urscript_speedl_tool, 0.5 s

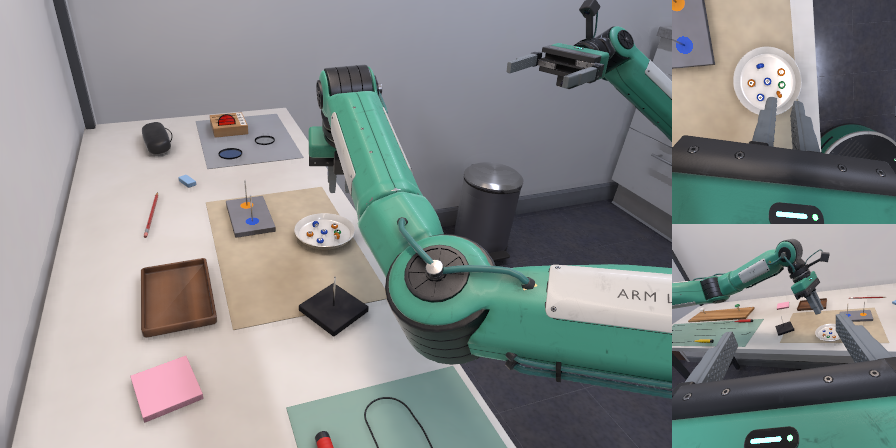R 375 262 928, -82 7 -56, -56 4 83, 110. L 17 430 800, -2 93 37, 100 0 5, 17. Camera 560, 1 54 84, 100 -2 0

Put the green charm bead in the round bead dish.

halt
